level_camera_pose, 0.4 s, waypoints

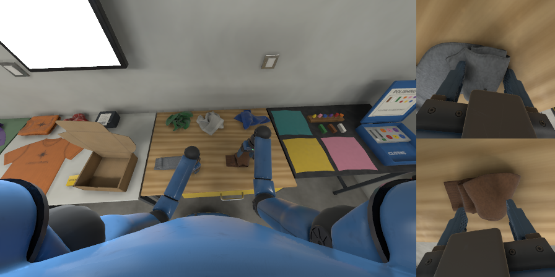R 225 761 393, -17 98 -1, 98 17 6, 68. L -96 825 339, -8 99 9, 63 12 -76, 67. Base. Head 0 56. Camera 1642, 0 83 56, 100 0 0
R556690348483598499598517506068 L476706335492599509563512424067 B500500500 E500500

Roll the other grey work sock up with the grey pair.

L476706334489599511563516424037
